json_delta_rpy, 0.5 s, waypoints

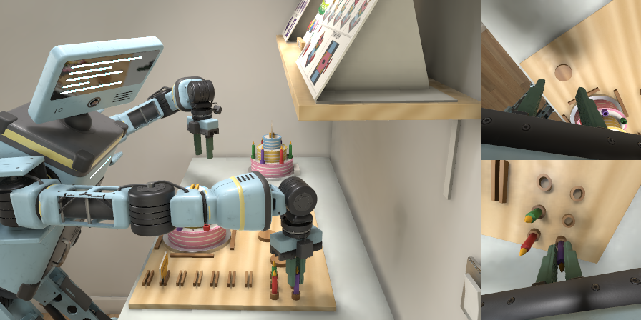R 695 -262 64, 0 0 -100, 87 50 0, 11. L 421 278 197, 1 0 -100, 71 -71 0, 50. Base. Camera 628 -1207 676, -5 95 -32, 100 5 -2

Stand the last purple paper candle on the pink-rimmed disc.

{"right": {"position": {"x": -39.9, "y": 60.9, "z": 63.1}, "rotation": {"roll": 0.1, "pitch": 0.1, "yaw": -10.1}, "grip": 0.08}, "left": {"position": {"x": -0.1, "y": 0.2, "z": 0.5}, "rotation": {"roll": -0.1, "pitch": 0.2, "yaw": -0.1}}, "base": {"forward": 0.1, "left": -0.1, "turn_left": 0.0}}
